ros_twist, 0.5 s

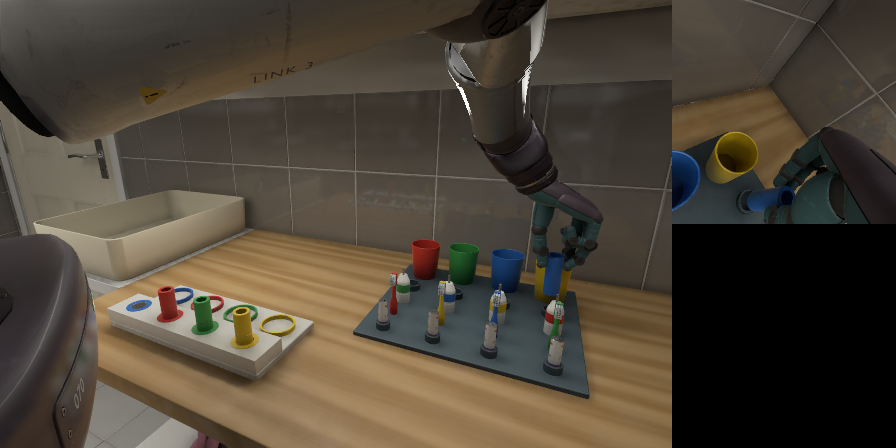R 777 80 112, 0 0 -100, 85 -53 0, 18, tips 14 24 126, 18 57 126, 2 57 127, -10 40 66, -21 39 59. Base. Camera 196 -241 351, 46 84 -29, 87 -49 -3

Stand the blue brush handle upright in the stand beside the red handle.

twist: {linear: {x: -0.150, y: 0.090, z: 0.048}, angular: {x: 0.00, y: 0.00, z: 0.00}}
gripper: {position: 0.021}
thumb: {thumb_x: 0.000, thumb_y: 0.000, thumb_z: 0.000}
index: {index_x: 0.013, index_y: 0.021, index_z: 0.004}
middle: {middle_x: 0.005, middle_y: 0.024, middle_z: 0.000}
ring: {ring_x: 0.000, ring_y: 0.000, ring_z: 0.000}
little: {little_x: 0.000, little_y: 0.000, little_z: 0.000}
cmd_vel: {linear: {x: 0.000, y: 0.000}, angular: {z: 0.000}}
